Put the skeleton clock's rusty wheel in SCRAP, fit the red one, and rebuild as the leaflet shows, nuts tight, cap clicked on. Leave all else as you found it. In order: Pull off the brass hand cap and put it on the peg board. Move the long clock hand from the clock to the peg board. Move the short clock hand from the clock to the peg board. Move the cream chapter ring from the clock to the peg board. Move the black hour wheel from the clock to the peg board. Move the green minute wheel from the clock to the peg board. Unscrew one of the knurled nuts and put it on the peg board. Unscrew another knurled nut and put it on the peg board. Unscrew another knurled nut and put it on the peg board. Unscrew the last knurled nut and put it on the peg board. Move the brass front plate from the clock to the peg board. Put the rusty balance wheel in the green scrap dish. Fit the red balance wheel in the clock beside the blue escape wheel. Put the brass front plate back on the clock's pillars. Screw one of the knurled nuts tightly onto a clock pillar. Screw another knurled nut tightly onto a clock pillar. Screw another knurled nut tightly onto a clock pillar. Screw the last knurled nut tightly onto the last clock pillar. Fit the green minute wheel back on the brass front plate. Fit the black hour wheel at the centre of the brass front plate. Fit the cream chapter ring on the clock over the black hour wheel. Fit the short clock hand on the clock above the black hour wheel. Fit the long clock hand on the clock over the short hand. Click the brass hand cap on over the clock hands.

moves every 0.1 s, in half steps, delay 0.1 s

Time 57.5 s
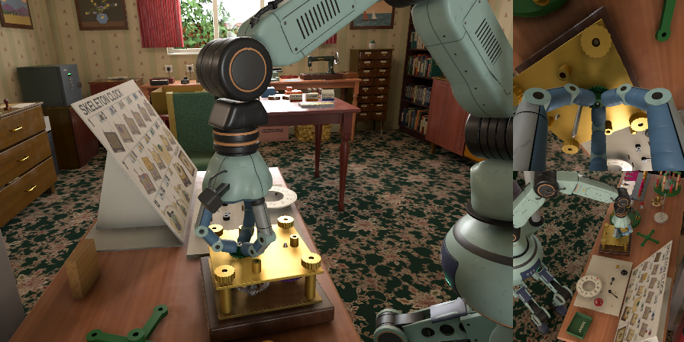C519 R494571364500600500431500573008t500487632i510506632m490506633e563474405

hold
R500486500i493496495
R500472500
R500466500
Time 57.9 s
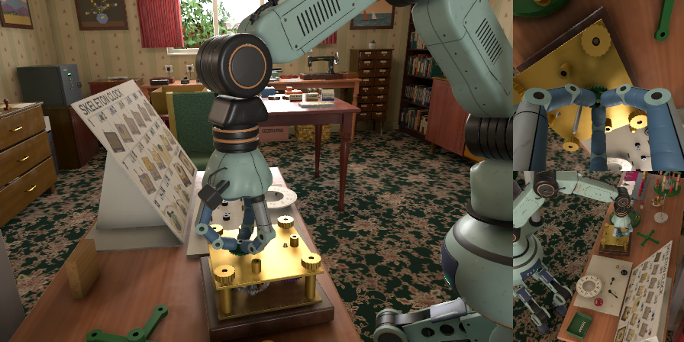C519 R494569364500600500431500573008t500487632i510506632m490506633e564474406

R500466500
R500466500
R499466503
R496466514500494500500
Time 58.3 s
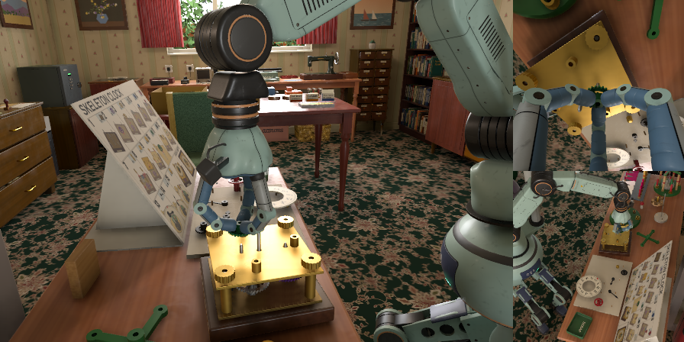C519 R494562364500600500431500573008t500487632i510506632m490506633e566472406

R489470531500486500500
R478480561500478500500
R467490592500472500500
R461496606502468499500
